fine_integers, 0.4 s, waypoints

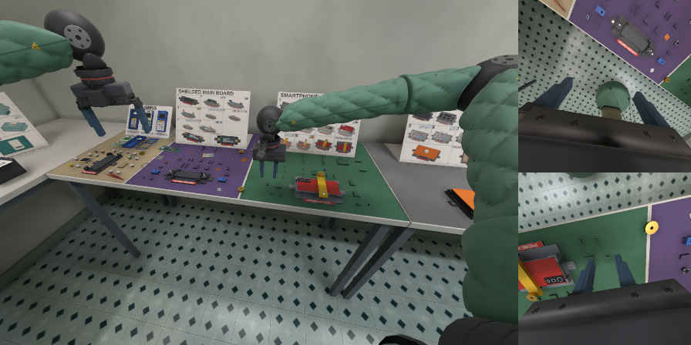R 646 -139 78, 0 0 -100, 30 95 0, 36. L 670 285 278, 0 0 -100, 0 -100 0, 110. Base. Camera 147 -14 486, 78 -14 -62, -17 -98 0
64624,-13877,7795,-4761,-31039,50,3578,66995,28530,27792,-31405,-12,41,11000,0,0,0

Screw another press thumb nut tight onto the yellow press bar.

64399,-5147,6455,4793,-31071,5,3578,67006,28631,27742,-31416,-10,40,11000,-2,1,1
